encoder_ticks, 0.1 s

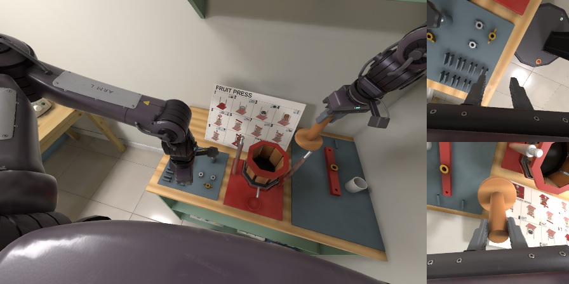R joints 121 53 -115 98 -74 11 119, 554 -275 347, 25 7 -97, -27 96 0, 31. L joints 105 41 -119 130 -68 -3 100, 339 146 190, 0 0 -100, -97 -25 0, 40. Torso joints 829. Base. Head 11 54. Camera 128 13 729, 57 11 -82, 19 -98 0
3429,2656,738,3168,1202,2172,3403,31,3245,2514,692,3525,1273,2010,3187,40,829,0,0,2048,2176,2667

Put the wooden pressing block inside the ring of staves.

3474,2614,732,3258,1215,2196,3493,21,3245,2514,692,3527,1272,2011,3188,40,828,0,0,2048,2176,2667
